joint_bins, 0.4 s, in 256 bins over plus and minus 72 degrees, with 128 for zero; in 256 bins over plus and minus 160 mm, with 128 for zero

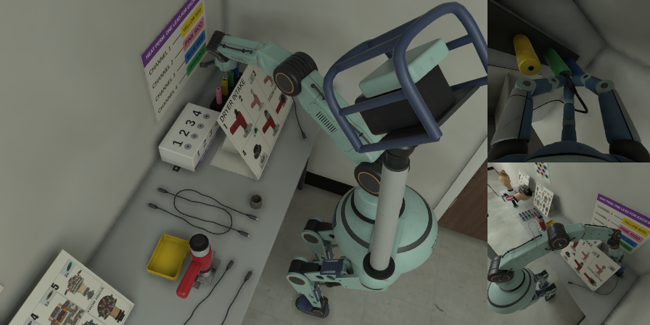R joints 22 50 51 -29 56 76, 614 -373 123, 8 -52 -85, 9 -84 53, 7, tips 0 -13 142, 10 8 145, -7 5 144. Torso joints 201. Base. Camera 53 814 1276, 23 -54 -81, -92 -39 0

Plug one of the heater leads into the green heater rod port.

127 125 129 128 130 128 17 128 128 128 128 128 128 128 128 128 128 128 128 128
